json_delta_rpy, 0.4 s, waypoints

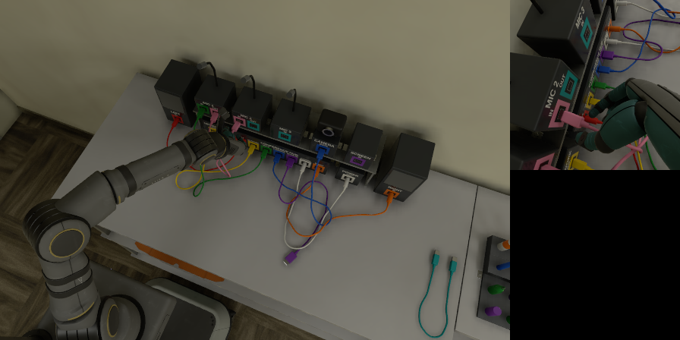R 610 -93 146, 71 44 -55, 0 -77 -63, 14, tips 12 20 105, 13 58 106, 5 36 62. Base. Camera 165 -349 1000, 39 17 -91, 37 -93 -1

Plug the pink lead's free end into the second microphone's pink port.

{"arm": {"position": {"x": 0.5, "y": 1.7, "z": 1.1}, "rotation": {"roll": -27.0, "pitch": 0.2, "yaw": -0.2}, "thumb": {"thumb_x": 0.1, "thumb_y": 0.0, "thumb_z": 0.0}, "index": {"index_x": 0.0, "index_y": -0.2, "index_z": -0.5}, "middle": {"middle_x": -0.1, "middle_y": 0.3, "middle_z": -0.5}}, "base": {"forward": -0.1, "left": 0.0, "turn_left": 0.0}}
